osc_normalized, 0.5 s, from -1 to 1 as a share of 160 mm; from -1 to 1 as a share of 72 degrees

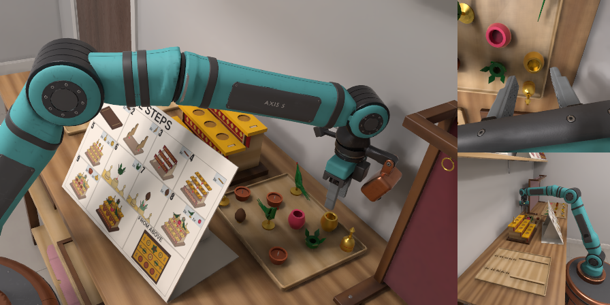R 928 -47 858, 0 0 -100, 77 64 0, 47. Base. Camera 457 -769 1543, 23 78 -59, 97 -21 10

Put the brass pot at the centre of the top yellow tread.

[0.004, -0.006, -0.337, 0.000, 0.000, 0.000, 0.14, 0.000, 0.000, 0.000]
